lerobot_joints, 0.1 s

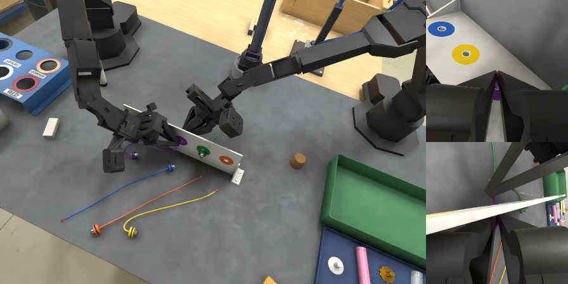R joints 28 22 110 67 55 -10, 369 -131 59, -17 77 -62, 19 64 74, 2. L joints 70 38 78 -44 23 118, 334 -117 60, 50 -56 -66, -4 74 -67, 2. Camera 667 -37 565, -55 -1 -84, -23 96 14
{"right_j1.pos": 28.1, "right_j2.pos": 21.6, "right_j3.pos": 110.3, "right_j4.pos": 67.1, "right_j5.pos": 55.2, "right_j6.pos": -10.3, "right_grip.pos": 3, "left_j1.pos": 69.9, "left_j2.pos": 38.4, "left_j3.pos": 77.7, "left_j4.pos": -43.9, "left_j5.pos": 23.1, "left_j6.pos": 118.5, "left_grip.pos": 3}

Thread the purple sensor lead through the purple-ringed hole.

{"right_j1.pos": 28.1, "right_j2.pos": 21.6, "right_j3.pos": 110.3, "right_j4.pos": 67.1, "right_j5.pos": 55.2, "right_j6.pos": -10.3, "right_grip.pos": 28, "left_j1.pos": 69.9, "left_j2.pos": 38.4, "left_j3.pos": 77.7, "left_j4.pos": -43.9, "left_j5.pos": 23.1, "left_j6.pos": 118.5, "left_grip.pos": 0}
